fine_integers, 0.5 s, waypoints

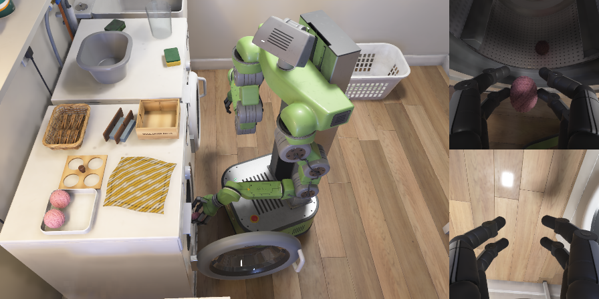R 9 -481 421, 0 -3 -100, 99 -17 0, 50, tips 18 -33 146, 18 33 147, -18 33 147, -18 -33 146. L 441 97 446, 65 -18 -73, -27 -96 0, 40, tips 18 28 146, 18 -28 147, -18 -28 146, -18 28 147. Base. Camera 585 845 1914, -22 -57 -79, -93 36 0
906,-48142,42136,23874,20088,-368,5039,1842,-3349,14641,1842,3290,14691,-1842,3291,14691,-1842,-3284,14633,44145,9686,44617,28090,-3941,11014,4002,1813,2805,14640,1842,-2797,14663,-1842,-2758,14650,-1842,2766,14675,0,0,0

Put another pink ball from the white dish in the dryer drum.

909,-48146,42125,23882,20095,-360,5056,1842,-3350,14636,1842,3324,14696,-1842,3325,14696,-1842,-3351,14697,57462,5325,34107,27593,-4629,11329,4052,1817,2827,14645,1842,-2755,14632,-1842,-1720,14432,-1842,1766,14375,-10,-11,0
